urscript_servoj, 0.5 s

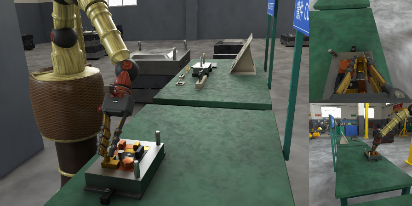R joints 30 24 60 52 -70 36 -70, 601 -513 106, 7 -69 -72, -99 -11 0, 18. Torso joints 283. Camera 1055 -1116 501, -41 85 -33, 91 41 -5
servoj([0.5302, 0.4151, 1.0519, 0.9118, -1.2273, 0.6329, -1.2161])
rq_move(221)
set_torso([0.283])

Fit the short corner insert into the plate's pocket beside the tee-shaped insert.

servoj([0.5317, 0.4314, 1.0626, 0.8982, -1.2468, 0.6272, -1.1939])
rq_move(254)
